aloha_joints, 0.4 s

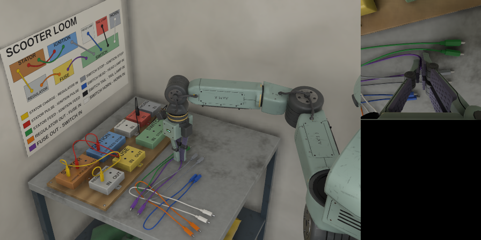R joints 58 103 -90 89 -77 91 33, 769 -122 27, 0 0 -100, -4 -100 0, 2. Torso joints 579. Base. Camera 67 708 892, 53 -64 -56, -77 -64 -1
[1.011, 1.806, -1.566, 1.549, -1.337, 1.580, 0.582, 0.02, 0.579, 0.000, 0.000, 0.000]

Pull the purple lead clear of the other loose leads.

[1.053, 1.909, -1.427, 1.531, -1.226, 1.654, 0.572, 0.00, 0.579, 0.000, 0.000, 0.000]
